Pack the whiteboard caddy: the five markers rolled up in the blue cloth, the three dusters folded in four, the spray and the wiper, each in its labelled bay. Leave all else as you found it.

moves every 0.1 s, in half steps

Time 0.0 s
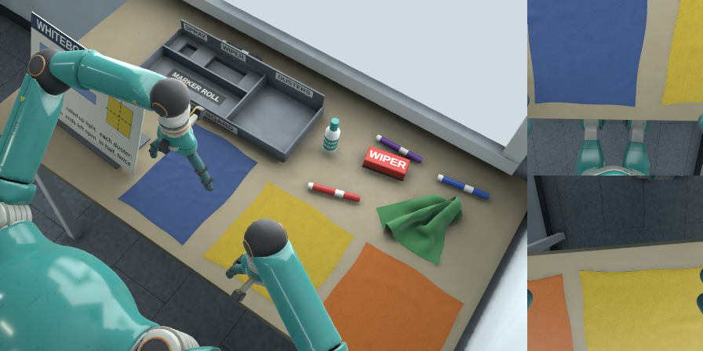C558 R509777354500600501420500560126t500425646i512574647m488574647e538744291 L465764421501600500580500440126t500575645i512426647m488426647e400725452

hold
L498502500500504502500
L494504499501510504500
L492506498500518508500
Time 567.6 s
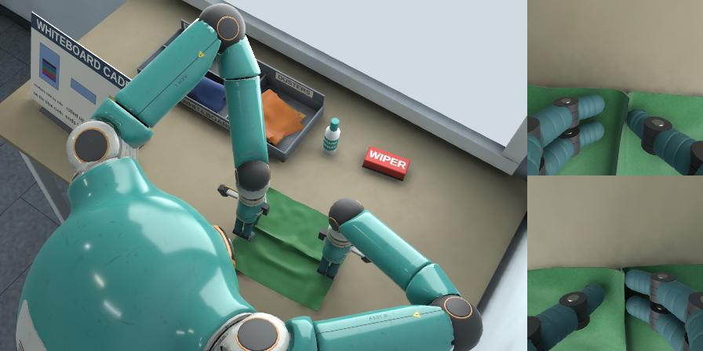C558 R551811384500600500453500412015t500484645i512515647m488515647e586730324 L504811409500600500547500588016t500517645i512484646m488485646e487698457

Rt500505500i500495500m500495500 Lt500496501i500503501m500504501
Ri500496500m500496500 Lt500496501i500503501m500504501
Rt500504500i500496500m500496500 Lt500495500i500504500m500504500
Rt500504500i500496500m500496500 Lt500494499i500505500m500505500
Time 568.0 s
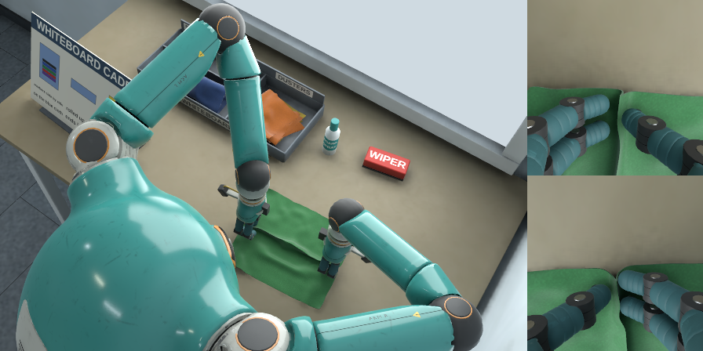C558 R552811385500600500453500412005t500489645i512510646m488510646e586730324 L504811409500600500547500588008t500513646i512488646m488489647e487698456

Rt500504500i500496500m500496500 Lt500494499i500505500m500505500
Rt500504500i500496500m500496500 Lt500494500i500504500m500505500
Rt500504500i500496500m500496500 Lt500497500i500505500m500505500
Rt500499500i500495500m500495500 Lt500499499i500505500m500506500
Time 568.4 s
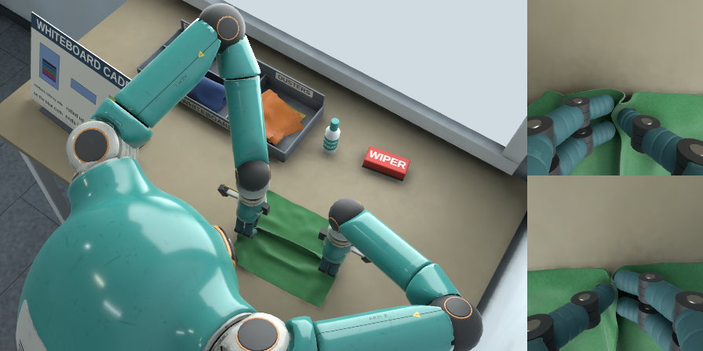C558 R552811385500600500453500412000t500491646i512507647m488507647e586730324 L504811409500600500547500588001t500510646i512491647m488493647e487697456

Ri500495500m500495500 Lt500500499i500506500m500506500
Ri500499500m500494500 Li500506499m500506499
Rt500505498i500496498m500497498 Lt500497499i500502499m500502499
Rt500516493i500489494m500490494 Lt500486495i500508496m500509496
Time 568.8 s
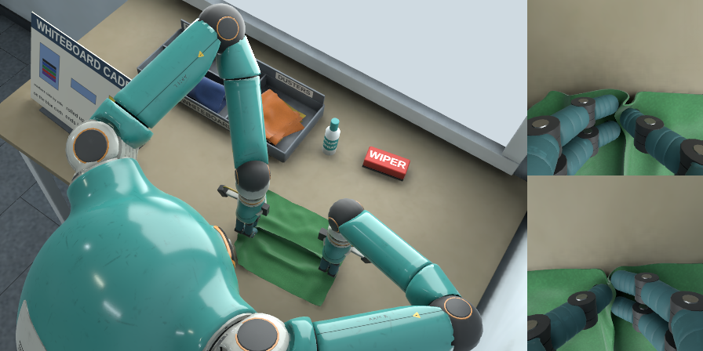C558 R551811384500600500453500412000t500489645i512505647m488503647e586730324 L504811409500600500547500588000t500513646i512494647m488497647e487698456

Rt500524487i500482490m500484490 Lt500477489i500516492m500516492
Rt500526485i500481489m500481489 Lt500472484i500520489m500521488
Rt500524486i500482490 Li500520489
Rm500482490 Li500519490
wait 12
R502502499 L498502501
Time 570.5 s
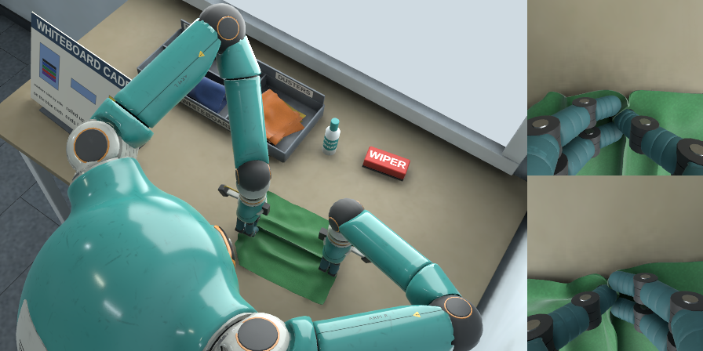C558 R552811385500600500453500412000t500492644i512503645m488503646e586730324 L504811409500600500547500588000t500508645i512496646m488499646e487698456

R502498499 L500498502
R504492499 L501492504
R504486501 L503486505
R503482503 L503482503
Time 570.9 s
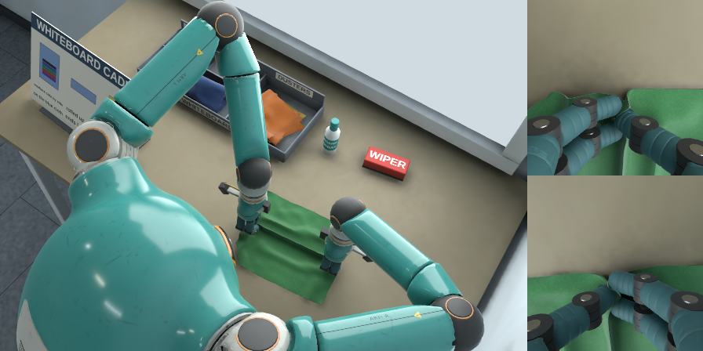C558 R552809385500600500453500412000t500493644i512503645m488503646e586729323 L504809410500600500547500588000t500508645i512497646m488499646e486696457

R503482503 L503482503
R503484503 L503484505
R503484503 L503484505
R503486503 L503486503
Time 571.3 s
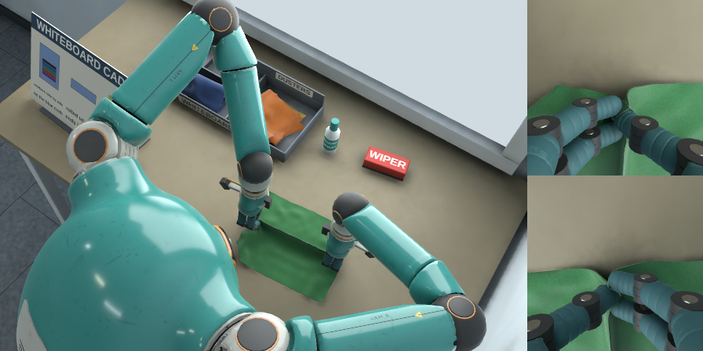C558 R553805385500600500453500412000t500493644i512503645m488503646e586727323 L505805411500600500547500588000t500508645i512497646m488499646e484693457

R502490500 L503492503
hold
R500500500 L500500500
hold
hold
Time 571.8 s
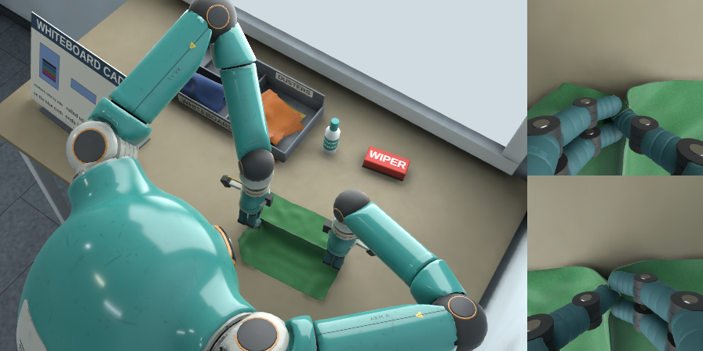C558 R553804385500600500453500412000t500493644i512503645m488503646e586726323 L506804411500600500547500588000t500508645i512497646m488499646e483692458

R503496503 L503496505
R506490508500502500500 L506492510e494488499
R511482513498504501500 L511486515498502500500
R511478513 L513482515498504501500
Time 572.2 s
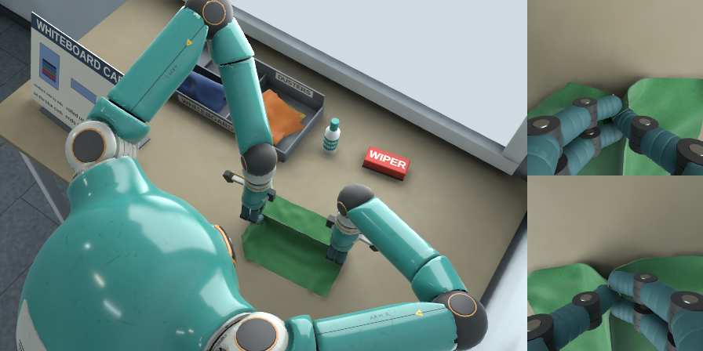C558 R555801387499600499452499413000t500493644i512503645m488503646e586724324 L507802413500600499548501588000t500508645i512497646m488499646e481690458

R509476513498502501500 L512480517498504501500
R510474511498504501500 L511476515
R506472508498504501500 L509476513498502501500
R503472505498504501500 L506476510
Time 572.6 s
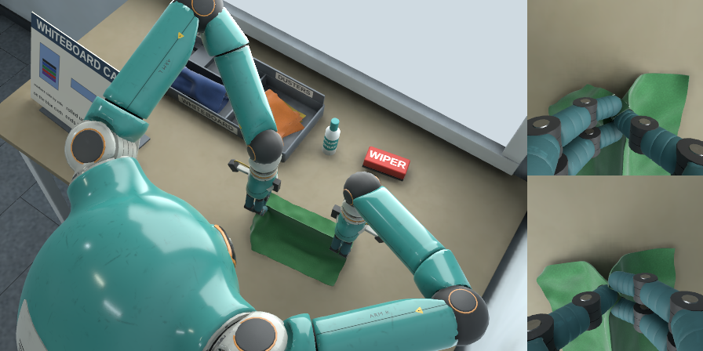C558 R556795389498600497450497414000t500493644i512503645m488503646e585722325 L509797416499600497550503587000t500508645i512497646m488499646e477688460

R501470502495504503500 L504474507498504501500
R500466500493504504500 L501472502495504503500
R499462498493502504500 L500468502495504505500
R497460497493502504500 L498464501493504504500
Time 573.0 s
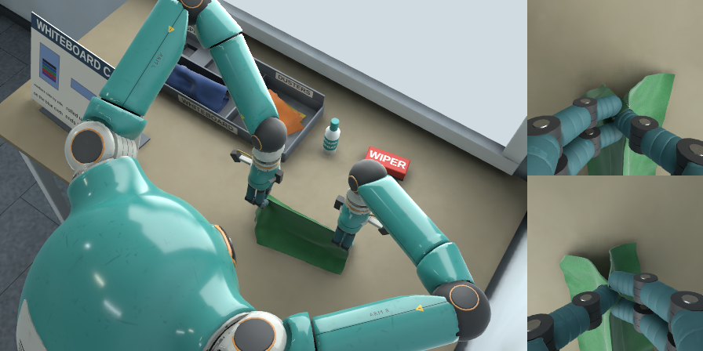C558 R556787389495600493448491415000t500493644i512503645m488503646e585718326 L510790417496600494552507585000t500508645i512497646m488499646e472685462

R495462497493504504500e496476507 L498462501493502504500
R493466496491504504500 L498462501493502504500
R493470494491504504500 L498464501492504506500
R492476492492504506500 L498470501492504506500
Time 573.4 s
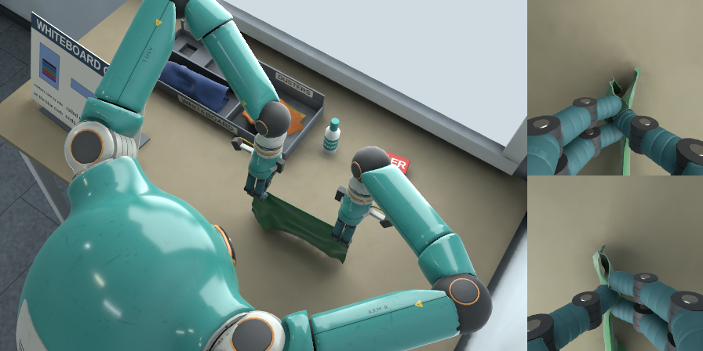C558 R554780388492599487446485417000t500493644i512503645m488503646e584714327 L509781417493599488554514583000t500508645i512497646m488499646e466684465

R488486491492504506500 L498478501492504506500
R486492488490504506500 L496486499490504506500
R482496483488504507500 L489492493490504508500
R477498476488504507500 L483494486487504509500
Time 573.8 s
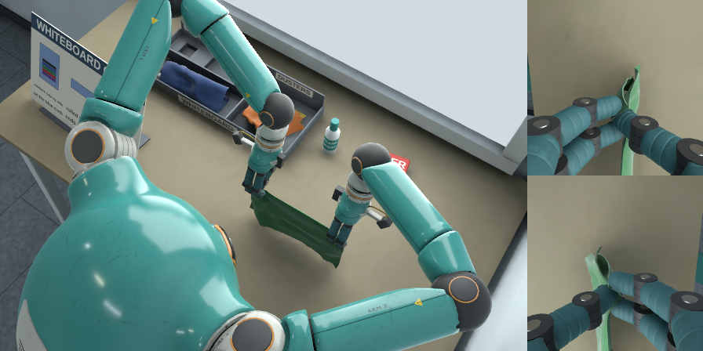C558 R551778384486597480444476421000t500493644i512503645m488503646e584714328 L507778416487597481556523580000t500508645i512497646m488499646e463685467

R472498471488504507500 L475496477487504509500
R472498471490504508500 L470498472487504509500e497504503
R476498473492502508500e502498492 L473498475490504508500
R482500479493502504500e501496496 L482500483493504504500
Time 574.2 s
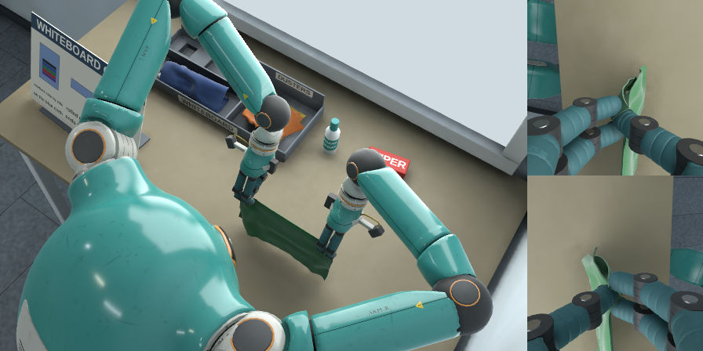C558 R545778378480594474444467424000t500493644i512503645m488503645e584714327 L501778410481595474556533576000t500508645i512497646m488499646e463686468

R490500489e500498500 L490500491495502503500
hold
R500500500500500502500
R500500500
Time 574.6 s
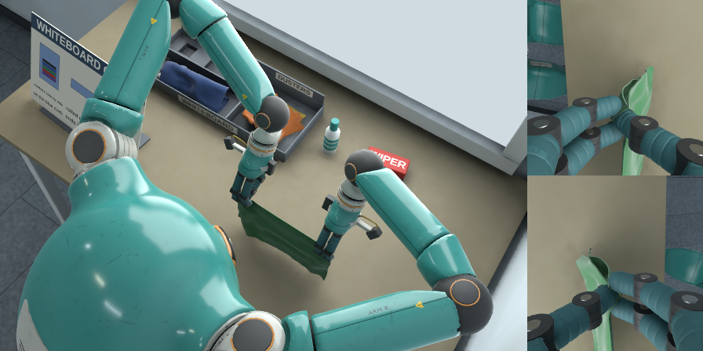C558 R544778377480594473444466424000t500493644i512503645m488503645e584714327 L500778410480594473556534575000t500508645i512497646m488499646e463687468

hold
L500500500
hold
hold
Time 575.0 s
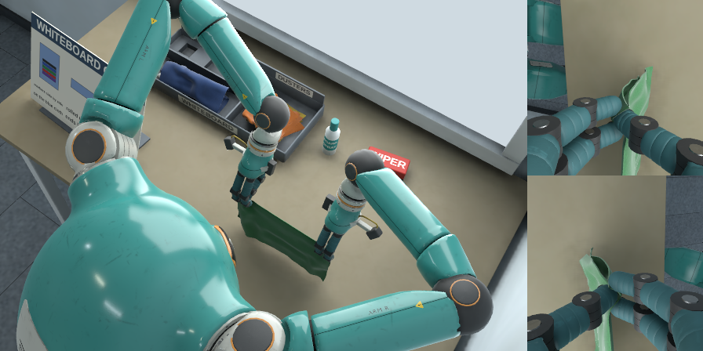C558 R544778377479594473444466424000t500493644i512503645m488503645e584714327 L500778410480594473556534575000t500508645i512497646m488499646e463687468

hold
hold
hold
hold
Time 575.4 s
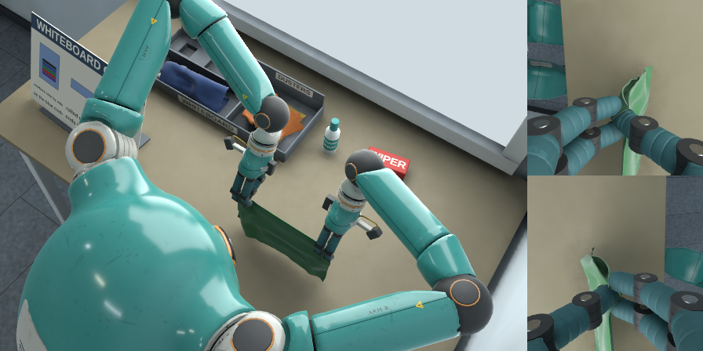C558 R544778377479594473444466424000t500493644i512503645m488503645e584714327 L500778410480594473556534575000t500508645i512497646m488499646e463687468

hold
hold
hold
hold
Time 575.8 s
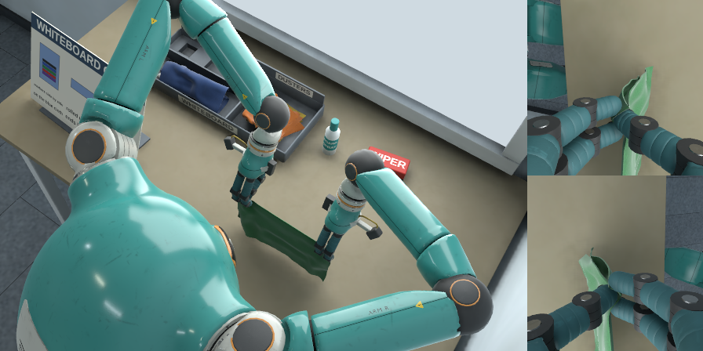C558 R544778377479594473444466424000t500493644i512503645m488503645e584714327 L500778410480594473556534575000t500508645i512497646m488499646e463687468

hold
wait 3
R497504495495500503500 L497504495495500505500
R494508492487500509500 L494508492487500509500
R492514492482500514500 L492512492482500514500
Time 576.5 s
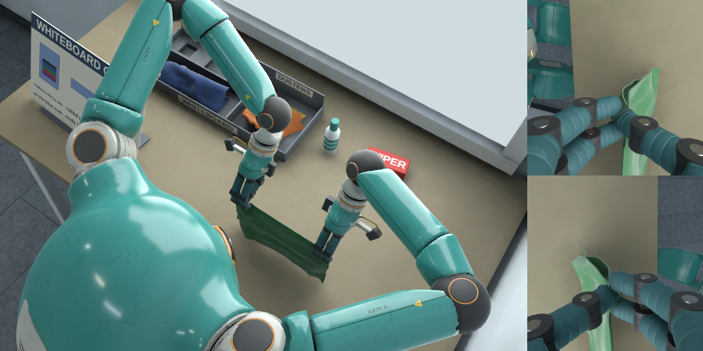C558 R543779376475591467446458427000t500493644i512503645m488503645e584715328 L499779408475591467555541573000t500508645i512497646m488499646e463689469

R493516494480500516500 L493516494480500516500
R498522500483500512500 L496522499483500512500
R501526504487500509500 L501526504487500509500
R504524509490500506500 L506526510490500506500
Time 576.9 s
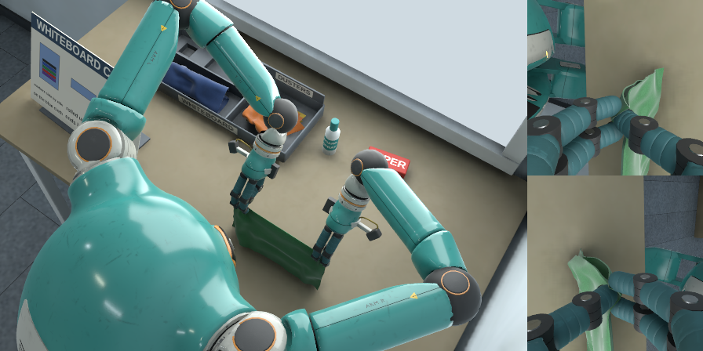C558 R542784376467584457450446433000t500493644i512503645m488503645e584721333 L499784408467584457550554567000t500508645i512497646m488499646e465697472

R509522513493500504500 L509522513493500504500
R514520520495500503500e492510523 L512518519495500503500
R517516525497500503500e492506525 L517516525497500503500
R518514527498500501500 L520516528497500503500
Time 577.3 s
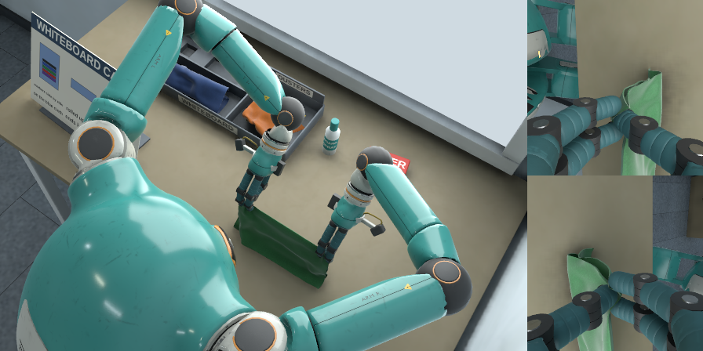C558 R545788381465581453452442435000t500493644i512503645m488503645e582724338 L502788413465581453549558565000t500508645i512497646m488500646e466703473

R520514528496500501500 L522516528497500503500
R522516528496500501500 L522516528498500501500
R520520528498500501500 L520518528498500501500
R520520528498500501500 L520520528498500501500
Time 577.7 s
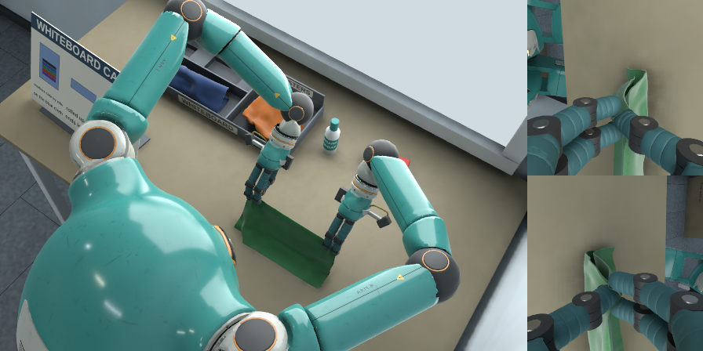C558 R550791387464579451453439436000t500493644i512503645m488503645e579728344 L506791419464579451548561564000t500508645i512497646m488500646e468707473

R520522528497500503500 L520522528498500501500
R520524528 L520524526497500503500
R519524525498500501500 L520526526e518520494
R519524525 L519526525498500501500e516518494
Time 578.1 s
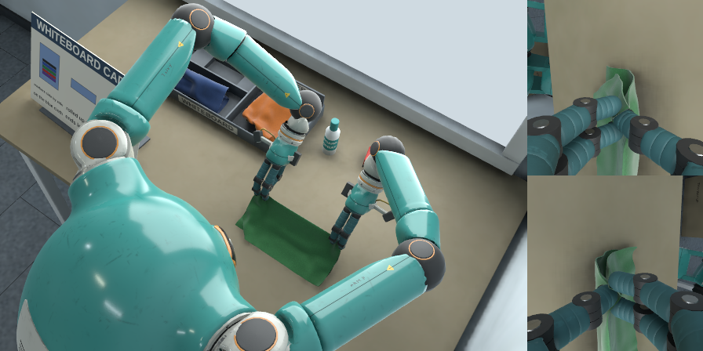C558 R554797393462577449454437438000t500493644i512503645m488503645e576732350 L511797425462578450547563562000t500508645i512497646m488500646e471712472

R517526525498500501500 L517526523498500501500
R515526522 L518526521
R514526518 L514526518
R514522518 L514522518
